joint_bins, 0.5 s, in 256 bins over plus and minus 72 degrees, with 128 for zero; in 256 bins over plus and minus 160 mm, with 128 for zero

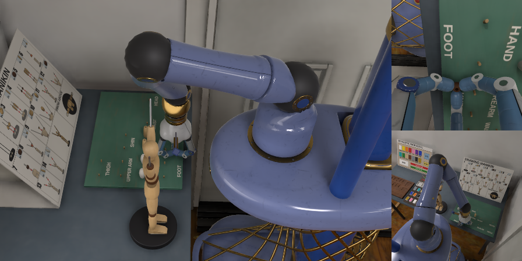R joints -16 63 -40 136 107 37 -88, 315 -121 11, 0 0 -100, 88 -48 0, 10, tips 0 -13 133, 11 7 133, -11 6 133. Torso joints 590. Base. Camera 315 808 1160, -4 -66 -75, -100 1 5

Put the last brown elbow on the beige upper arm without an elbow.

128 128 128 128 128 128 128 0 128 130 126 125 127 125 132 126 124 128 128 128 128
